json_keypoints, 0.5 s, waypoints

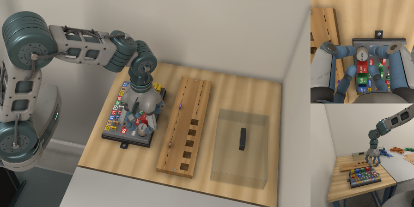R 462 104 888, 0 0 -100, -71 71 0, 47, tips 0 -33 157, 33 0 157, 0 33 157, -33 0 157. Base. Camera 675 -619 1833, -15 64 -75, 97 24 1
{"arm": {"points": [462.0, 104.1, 1008.5, 485.8, 80.7, 888.4, 438.5, 128.2, 888.5], "thumb": [0.0, -32.8, 157.5], "index": [33.0, 0.0, 157.0], "middle": [0.0, 33.2, 157.4], "ring": [-32.9, 0.0, 157.1]}, "base": [0.0, 0.0, 0.000]}

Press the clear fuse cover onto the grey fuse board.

{"arm": {"points": [640.5, 120.9, 1025.4, 670.4, 97.7, 906.8, 622.3, 144.0, 904.4], "thumb": [0.0, -32.6, 157.2], "middle": [0.0, 34.0, 157.4], "ring": [-33.3, 0.0, 157.1]}, "base": [0.1, 0.0, 0.000]}
